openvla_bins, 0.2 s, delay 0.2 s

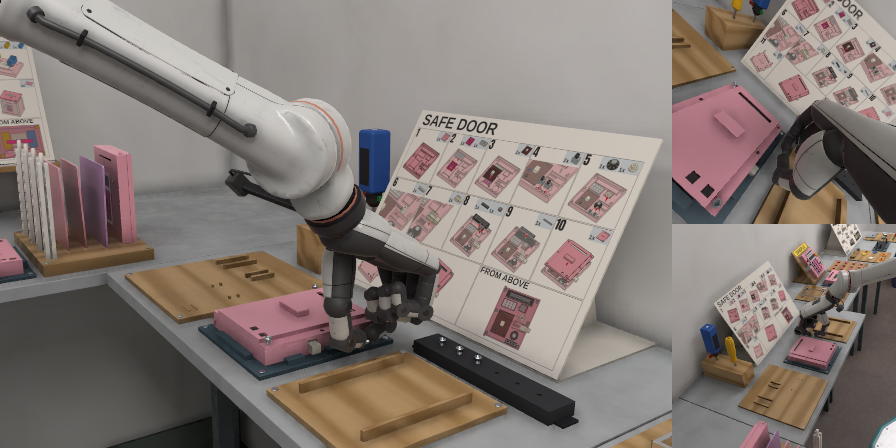R 38 148 857, -1 97 25, 70 -17 70, 0, tips 25 52 154, 26 81 157, 9 62 98, -14 58 87, -30 57 79. Base. Camera 362, 1 -97 -25

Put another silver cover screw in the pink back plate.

128 120 126 128 128 128 0 128 128 128 128 128 128 128 128 128 128 128 128 128 128 128 128 128 128
